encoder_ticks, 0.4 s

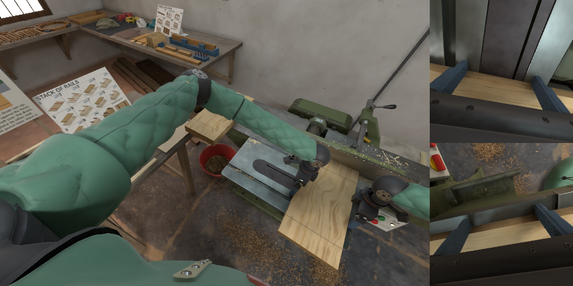R joints 53 76 -87 120 64 -67 -21, 535 -450 850, -1 -1 -100, -94 34 0, 110. L joints 80 2 -113 92 78 -67 -16, 613 -234 850, 0 1 -100, 94 -34 -1, 110. Torso joints 825. Base. Head 16 49. Camera 138 13 1581, 63 19 -76, 27 -96 -1
2657,2914,1055,3410,2777,1282,1807,110,2957,2072,760,3090,2937,1281,1868,110,825,0,0,2048,2229,2603

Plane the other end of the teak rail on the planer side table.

2658,2884,1061,3413,2769,1272,1833,110,2959,2096,761,3106,2932,1287,1860,110,825,0,0,2048,2227,2602
